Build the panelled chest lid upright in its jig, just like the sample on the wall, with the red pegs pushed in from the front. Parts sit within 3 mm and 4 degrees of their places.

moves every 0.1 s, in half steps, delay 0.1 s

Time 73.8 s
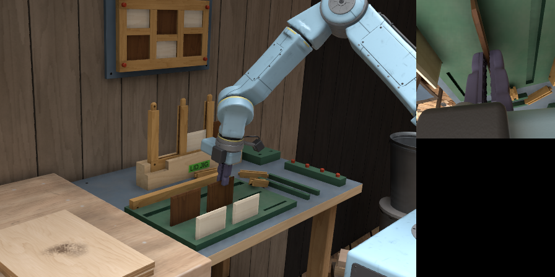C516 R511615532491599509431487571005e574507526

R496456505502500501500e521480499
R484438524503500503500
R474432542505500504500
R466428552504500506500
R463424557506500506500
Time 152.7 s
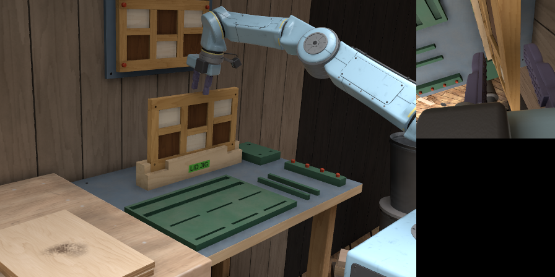C516 R498570597486598514431480570038e567530538

R573520502504512482500
R581536517507518479500e539476510
R585550529506520475500e529494514
R588554533507520473500e519500512
R585554529507520473500
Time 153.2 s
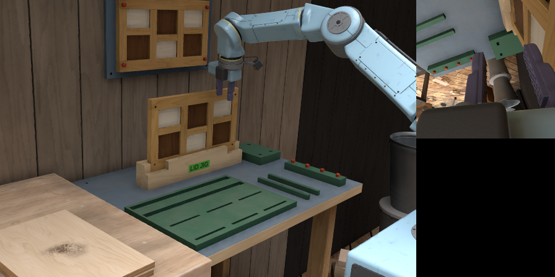C516 R518576600505598519438488578038e580520540

R581556528507518473500
R581560528509518473496
R579562528508518475500
R577560527505518477494
R578564525506518475500
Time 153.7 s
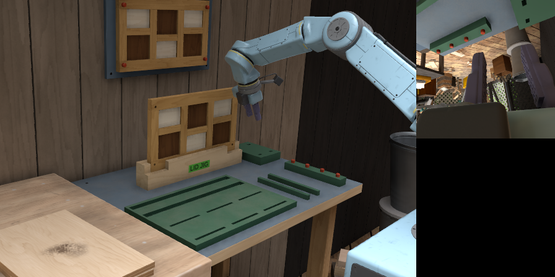C516 R541592608532592522451496587034e582523544

R576564524508516475497
R572564523507516477500e499544523
R572564525505516477497e500554525
R574566526505516477500
R563558520507514479500
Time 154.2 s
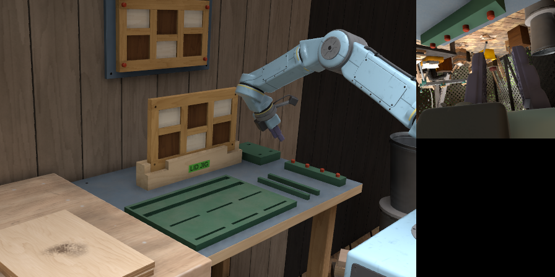C516 R562610615556581520466500594025e582534550

R548544515506512483500
R529526509503508490500
R511512504501502496500
hold
hold
